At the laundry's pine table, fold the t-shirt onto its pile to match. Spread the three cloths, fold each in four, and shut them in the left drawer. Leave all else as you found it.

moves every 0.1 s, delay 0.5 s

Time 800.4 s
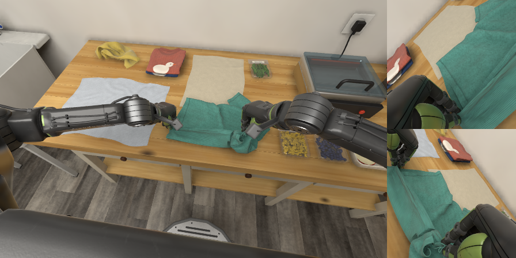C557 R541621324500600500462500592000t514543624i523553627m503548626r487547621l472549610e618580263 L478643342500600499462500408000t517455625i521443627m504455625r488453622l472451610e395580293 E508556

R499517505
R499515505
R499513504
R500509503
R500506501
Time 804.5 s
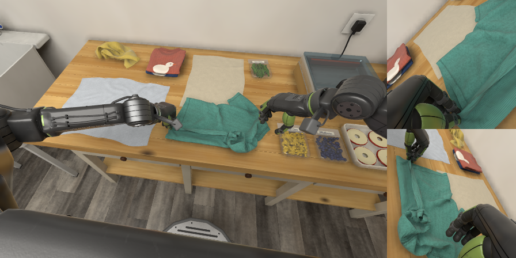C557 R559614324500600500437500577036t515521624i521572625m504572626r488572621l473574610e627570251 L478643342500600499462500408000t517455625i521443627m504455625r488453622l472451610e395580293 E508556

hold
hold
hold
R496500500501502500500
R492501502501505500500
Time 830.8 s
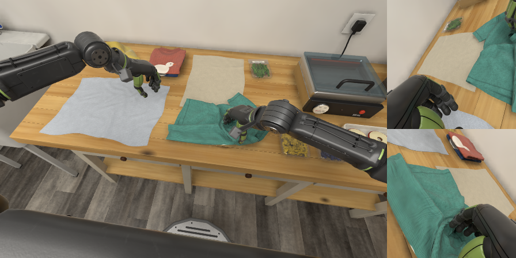C557 R534635334500600501457499590075t515501625i521591625m504592625r487592622l472594608e610586269 L462617361500600500426500433026t515474624i521434625m504433625r488433622l472431610e388563291 E508556

R527482497500491500500
R532484496500491500500
R538487495499491500500e516485482
R541488495499491500500e514484483
R540492495500492500500
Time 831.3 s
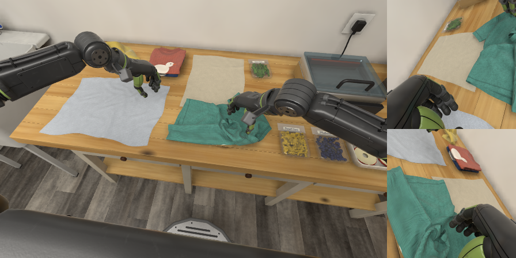C557 R538622335500600500448500585075t515501625i521591625m504592625r487592622l472594608e614579269 L462617361500600500426500433026t515474624i521434625m504433625r488433622l472431610e388563291 E508556

R536496495500493500500
R528499496500495500500
R519499497500497500500
R509499498500498500500
hold
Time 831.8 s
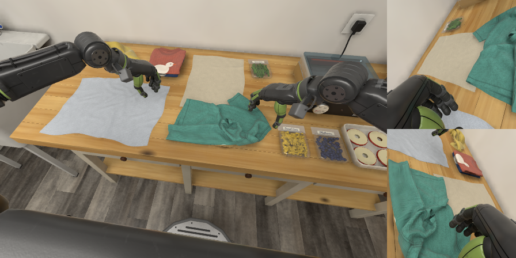C557 R556614333500600500435500576075t515501625i521591625m504592625r487592622l472594608e624570258 L462617361500600500426500433026t515474624i521434625m504433625r488433622l472431610e388563291 E508556

hold
hold
R497502498500503500500t500511500i500488500m500488500r500489500l500484502
R494503498500505500500
R490505497500509500500t500510500i500489500m500488500r500489500l500487500
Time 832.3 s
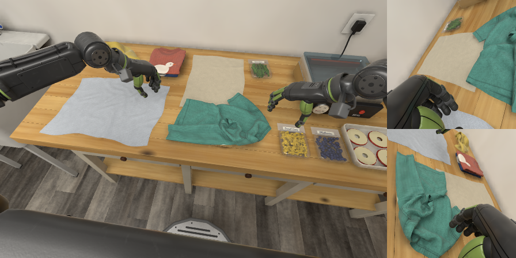C557 R569612333500600500429500570075t515501625i521591625m504592625r487592622l472594608e627567251 L462617361500600500426500433026t515474624i521434625m504433625r488433622l472431610e387563291 E508556

R488507497500513500500t500509500i500488500m500488500r500488500l500497499
R486510497500515499500t500509500i500495500m500495500r500493500l500496500
R485511497500517499500t500509500i500494500m500495500r500494500
R485511497500518500500t500504499i500496499l500497500
R485511498501518500500t501517496i500488498m500492499
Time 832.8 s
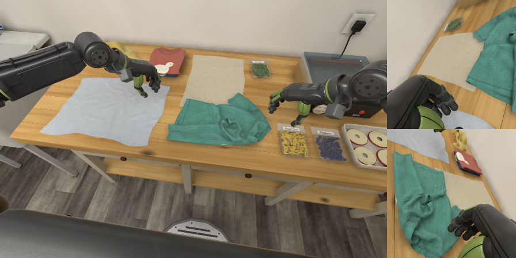C557 R567613332500600500432500574055t515511625i521581625m504581625r487582622l472579610e627568251 L462617361500600500426500433026t515474624i521434625m504433625r488433622l472431610e387563291 E508556

R486512498501518500500t501507499i500497500m500498500
R487511498500518500500t501516496i500493498m500496498
R489511498500518500500t499492502i500506501m500502500
R490512498501518500500
R490512498500518500500m500503501
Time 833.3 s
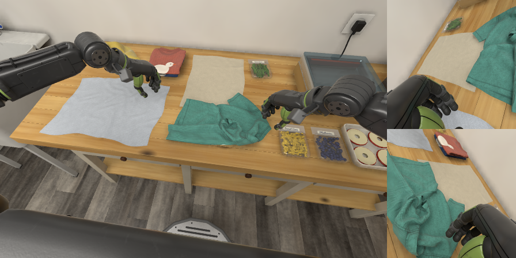C557 R560619332500600500457500590033t515523624i521569625m504571625r487572622l472573609e625571254 L462617361500600500426500433026t515474624i521434625m504433625r488433622l472431610e388563291 E508556

R490511499500518500500e483513519
R491512499501518500500
R492512499501518500500
R493514499500517500500
R495515499500516500500
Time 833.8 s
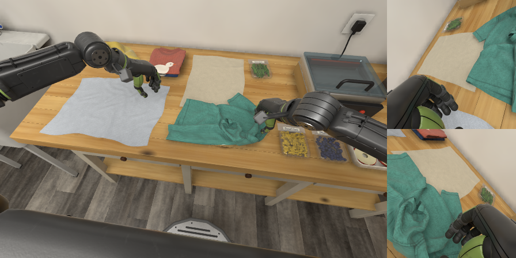C557 R554625331500600500489500599029t515525624i521570625m504569625r487571622l472573609e620578259 L462617361500600500426500433026t515474624i521434625m504433625r488433622l472431610e388563291 E508556

R497517499500512500500
R499519498500507499500
R500519498
R501518498
R501514499
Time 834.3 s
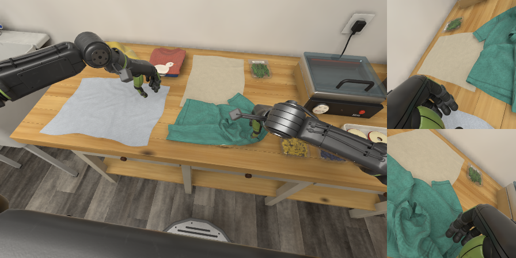C557 R549632331500600500521500598032t514523624i521570625m504570625r487571622l472573609e612586266 L462617361500600500426500433026t515474624i521434625m504433625r488433622l472431610e388563291 E508556

R500509499
R500504499
hold
hold
hold
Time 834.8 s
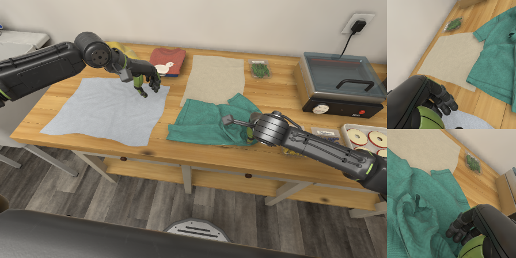C557 R549641331500600500530500595032t514523624i521570625m504570625r487571622l472573609e608592267 L462617361500600500426500433026t515474624i521434625m504433625r488433622l472431610e388563291 E508556

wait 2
Rt501506500i500495500m500495500r500494500l500495500
hold
Rt500506500i500495500m500495500r500494500l500495500
Rt500505500i500495500m500495500r500494500l500495500
Rt500504500i500495500m500495500r500494500l500495500
Rt500505500i500495500m500495500r500494499l500495500
Rt500505500i500495500m500495500r500494499l500495500
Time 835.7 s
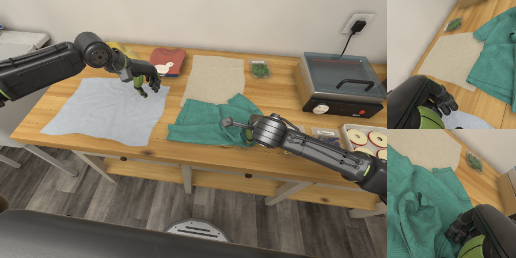C557 R549643331500600500530500595027t515526625i521568625m504568625r487568622l472570609e608593266 L462617361500600500426500433026t515474624i521434625m504433625r488433622l472431610e388563291 E508556

Rt500505500i500495500m500495500r500494500l500495500
Rt500505500i500494500m500495500r500495500l500495500
Rt500506500i500494500m500495500r500495500l500495500
Rt500506500i500494500m500495500r500495500l501495500
Rt500508500i500493499m500494500r500495500l501495500
